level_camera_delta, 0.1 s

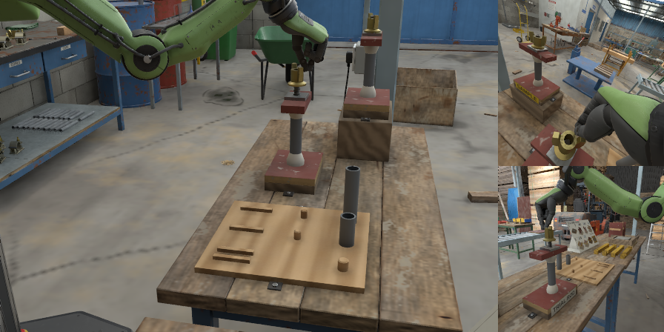R 133 257 1230, 1 97 26, 100 0 -3, 0, tips 15 41 124, 18 50 125, 7 45 63, -10 43 56. Base. Camera 530, -1 38 93, 100 1 0

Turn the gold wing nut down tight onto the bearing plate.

R478502485500502500501t501510497i500490496m500499501r500499502 B500500499
